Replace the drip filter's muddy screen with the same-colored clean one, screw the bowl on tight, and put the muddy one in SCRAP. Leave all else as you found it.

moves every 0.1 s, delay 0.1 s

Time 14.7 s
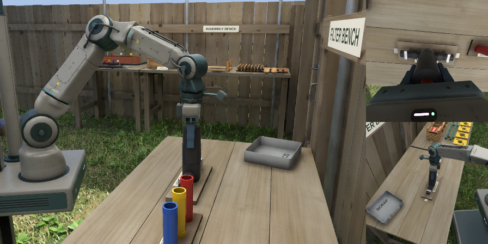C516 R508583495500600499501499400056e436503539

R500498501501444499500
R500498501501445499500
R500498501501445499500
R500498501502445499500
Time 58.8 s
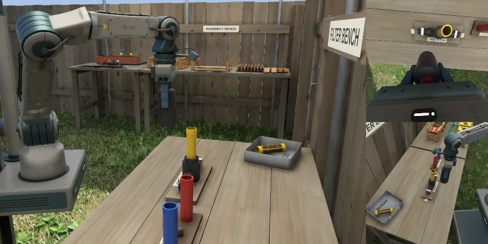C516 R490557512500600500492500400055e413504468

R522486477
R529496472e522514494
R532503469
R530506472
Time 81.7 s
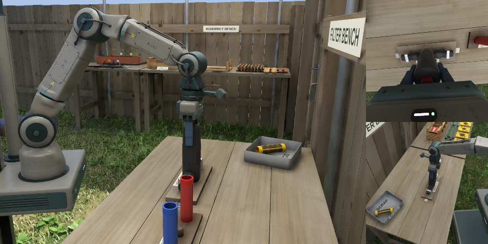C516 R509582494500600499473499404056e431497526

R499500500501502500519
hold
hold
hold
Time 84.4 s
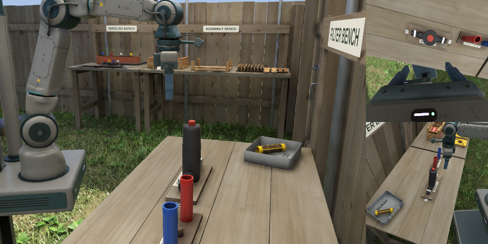C516 R491547498500600500505500400095e408487523

done
